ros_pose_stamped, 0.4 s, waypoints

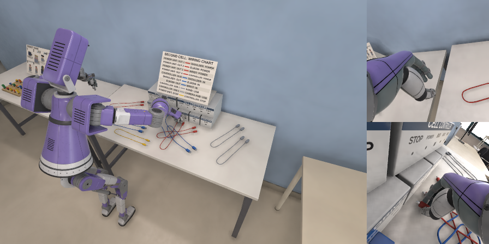R 553 -370 24, 11 -1 -99, 16 -99 2, 8, tips 15 35 124, 23 59 125, 6 57 125, -10 42 57. L 469 310 196, 7 -7 -99, -78 -62 -2, 25, tips 15 -27 124, 24 -67 125, 7 -67 125, -10 -41 66. Base. Camera -440 -948 1113, 64 34 -69, 44 -90 -3
right_pose: {position: {x: 0.5527, y: -0.3703, z: 0.0240}, orientation: {x: 0.995, y: 0.078, z: 0.055, w: 0.007}}
right_gripper: {position: 0.0076}
right_thumb: {thumb_x: 0.0154, thumb_y: 0.0353, thumb_z: 0.1243}
right_index: {index_x: 0.0229, index_y: 0.0585, index_z: 0.1251}
right_middle: {middle_x: 0.0063, middle_y: 0.0573, middle_z: 0.1249}
right_ring: {ring_x: -0.0100, ring_y: 0.0419, ring_z: 0.0566}
left_pose: {position: {x: 0.4695, y: 0.3101, z: 0.1958}, orientation: {x: 0.899, y: -0.434, z: 0.048, w: 0.015}}
left_gripper: {position: 0.0248}
left_thumb: {thumb_x: 0.0151, thumb_y: -0.0271, thumb_z: 0.1243}
left_index: {index_x: 0.0238, index_y: -0.0669, index_z: 0.1253}
left_middle: {middle_x: 0.0065, middle_y: -0.0671, middle_z: 0.1252}
left_ring: {ring_x: -0.0101, ring_y: -0.0406, ring_z: 0.0660}
base: {forward: 0.0000, left: 0.0000, turn_left: 0.000}

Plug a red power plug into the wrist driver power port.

right_pose: {position: {x: 0.4798, y: -0.3712, z: 0.0757}, orientation: {x: 0.995, y: 0.079, z: 0.055, w: 0.007}}
right_gripper: {position: 0.0000}
right_thumb: {thumb_x: 0.0174, thumb_y: 0.0571, thumb_z: 0.1162}
right_index: {index_x: 0.0222, index_y: 0.0478, index_z: 0.1214}
right_middle: {middle_x: 0.0055, middle_y: 0.0465, middle_z: 0.1199}
right_ring: {ring_x: -0.0100, ring_y: 0.0420, ring_z: 0.0561}
left_pose: {position: {x: 0.4692, y: 0.3101, z: 0.1959}, orientation: {x: 0.899, y: -0.434, z: 0.048, w: 0.015}}
left_gripper: {position: 0.0245}
left_thumb: {thumb_x: 0.0152, thumb_y: -0.0266, thumb_z: 0.1243}
left_index: {index_x: 0.0238, index_y: -0.0673, index_z: 0.1254}
left_middle: {middle_x: 0.0058, middle_y: -0.0657, middle_z: 0.1249}
left_ring: {ring_x: -0.0101, ring_y: -0.0406, ring_z: 0.0658}
base: {forward: -0.0002, left: 0.0010, turn_left: -0.001}
